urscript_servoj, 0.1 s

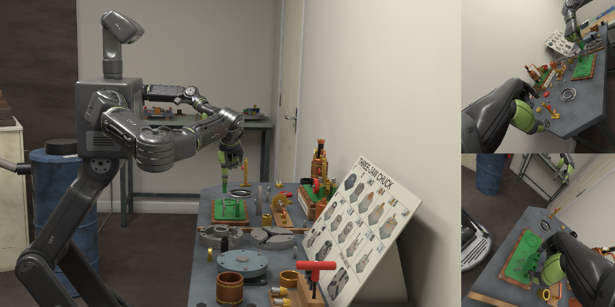R joints 68 58 -66 115 102 -68 -35, 395 -147 146, 1 0 -100, 6 100 0, 25, tips 15 18 124, 15 72 125, 6 45 63, -10 43 56, -22 41 51. L joints 96 106 -98 121 133 -42 -54, 366 334 206, 27 -31 -91, -61 68 -41, 35, tips 15 -13 125, 15 -81 126, 6 -43 74, -10 -40 66, -21 -39 60. Torso joints 449. Base. Camera 359 -1664 546, 3 98 -21, 100 -3 3
servoj([1.1929, 1.0064, -1.1575, 2.0078, 1.7736, -1.1793, -0.6058]) # right
rq_move(188) # right
set_thumb([0.015, 0.018, 0.124]) # right
set_index([0.015, 0.072, 0.125]) # right
set_middle([0.006, 0.045, 0.063]) # right
set_ring([-0.010, 0.043, 0.056]) # right
set_little([-0.022, 0.041, 0.051]) # right
servoj([1.6743, 1.8556, -1.7065, 2.1141, 2.3222, -0.7346, -0.9491]) # left
rq_move(163) # left
set_thumb([0.015, -0.013, 0.125]) # left
set_index([0.015, -0.081, 0.126]) # left
set_middle([0.006, -0.043, 0.074]) # left
set_ring([-0.010, -0.040, 0.066]) # left
set_little([-0.021, -0.039, 0.060]) # left
set_torso([0.449])
set_base([0.000, 0.000, 0.0000])

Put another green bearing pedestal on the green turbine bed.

servoj([1.1637, 0.9814, -1.1689, 1.9961, 1.7743, -1.1721, -0.6538]) # right
rq_move(229) # right
set_thumb([0.016, 0.029, 0.123]) # right
set_index([0.016, 0.062, 0.123]) # right
set_middle([0.006, 0.044, 0.064]) # right
set_little([-0.021, 0.041, 0.051]) # right
rq_move(164) # left
set_base([0.000, 0.000, -0.0004])
